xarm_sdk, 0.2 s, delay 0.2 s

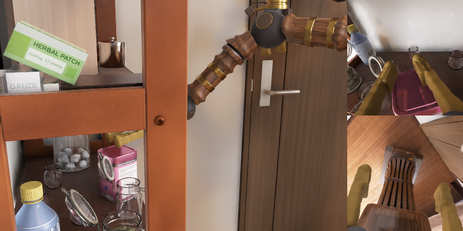R 428 45 333, 0 0 -100, 0 -100 0, 100. L 584 564 151, 23 95 -21, 97 -23 1, 26. Camera -39 1127 429, 60 -76 -26, -78 -62 0
right.set_servo_cartesian([427.8, 45.0, 333.0, 179.9, 0.1, 0.1])
right.set_gripper_position(850)
left.set_servo_cartesian([584.3, 563.9, 151.0, 176.0, -77.8, 80.5])
left.set_gripper_position(220)

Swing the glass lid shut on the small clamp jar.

right.set_servo_cartesian([428.2, 45.4, 332.6, 179.9, 0.0, 0.1])
left.set_servo_cartesian([566.0, 604.8, 162.6, 167.7, -83.2, 70.1])
left.set_gripper_position(1)
